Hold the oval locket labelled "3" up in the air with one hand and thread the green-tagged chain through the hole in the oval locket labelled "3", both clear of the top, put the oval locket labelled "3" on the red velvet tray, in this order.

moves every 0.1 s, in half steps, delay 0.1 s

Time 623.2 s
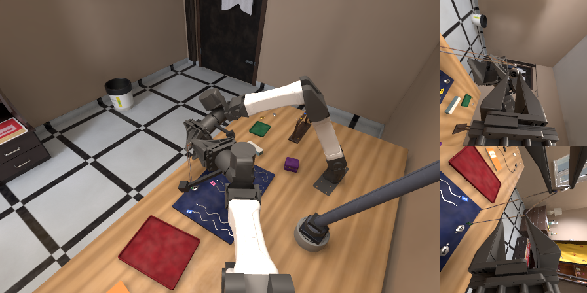C543 R477631381432531434463407494044 L482611376452501588500400501018

hold
hold
hold
hold
hold
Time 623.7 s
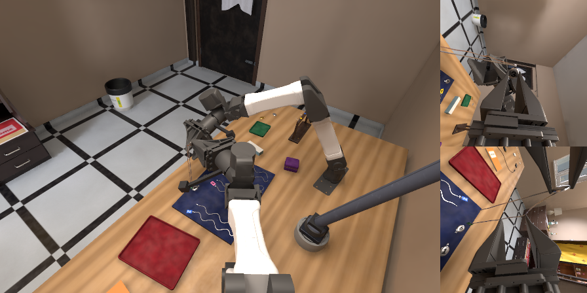C543 R477631381432531434463407494044 L482611376452501588500400501018

hold
hold
hold
hold
hold
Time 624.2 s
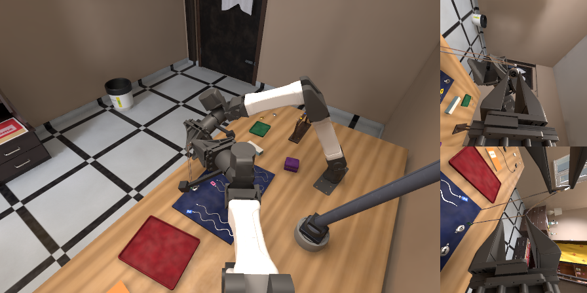C543 R477631381432531434463407494044 L482611376452501588500400501018

hold
hold
hold
hold
hold
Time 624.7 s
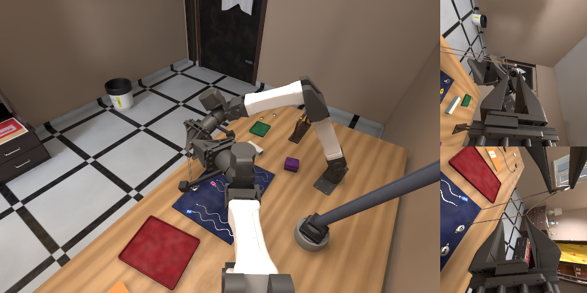C543 R477631381432531434463407494044 L482611376452501588500400501018

hold
hold
hold
hold
hold
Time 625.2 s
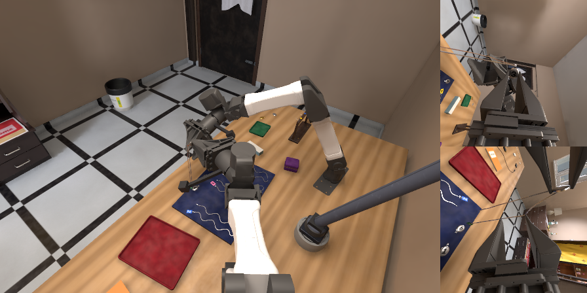C543 R477631381432531434463407494044 L482611376452501588500400501018

R499488498501500502497
R497480497
R493474499501500502497
R492470497501500502497
R490472498501500502497
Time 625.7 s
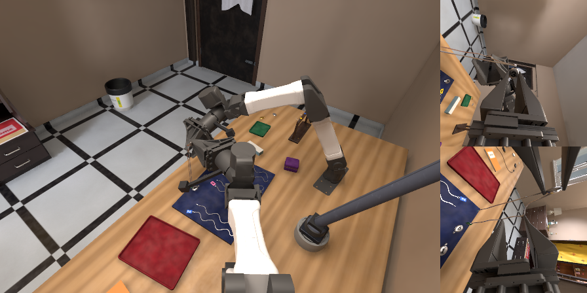C543 R477627381431531434463407494038 L482611376452501588500400501018

R490480498500500500497
R492490497500500500497
R496498495499500498497
R498504496499500498497
R497504499499500498497
